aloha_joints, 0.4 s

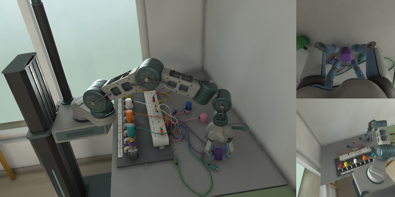R joints 53 -30 57 62 0 61 132, 629 -332 28, 0 0 -100, -91 -42 0, 54, tips 0 -36 157, 37 0 157, 0 37 158, -37 0 158. Torso joints 583. Base. Camera 291 -1046 782, 7 85 -52, 98 -14 -10
[0.920, -0.516, 0.998, 1.076, -0.003, 1.063, 2.305, 0.34, 0.000, -0.036, 0.157, 0.037, 0.000, 0.157, 0.000, 0.037, 0.158, -0.037, 0.000, 0.158, 0.583, 0.000, 0.000, 0.000]

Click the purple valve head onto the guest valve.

[0.920, -0.517, 0.997, 1.078, -0.003, 1.061, 2.305, 0.27, 0.000, -0.031, 0.157, 0.032, 0.000, 0.157, 0.000, 0.031, 0.158, -0.031, 0.000, 0.158, 0.583, 0.000, 0.000, 0.000]
